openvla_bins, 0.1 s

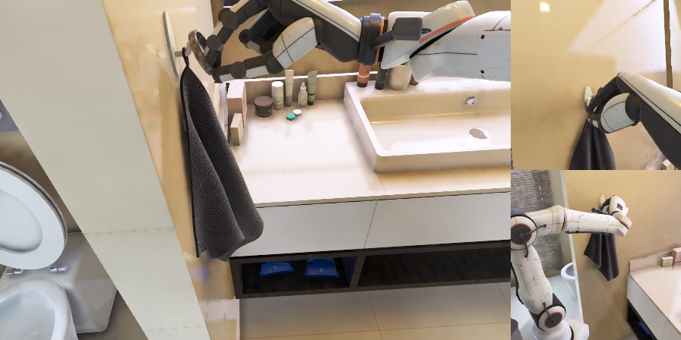R -50 -150 505, -84 48 25, -48 -87 9, 3, tips 21 54 176, 34 77 178, 9 79 178, -14 61 80, -31 59 72. Camera 1572, -4 -73 -68

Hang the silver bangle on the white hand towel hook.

125 129 129 128 128 128 0 128 128 128 128 128 128 128 128 128 128 128 128 128 128 128
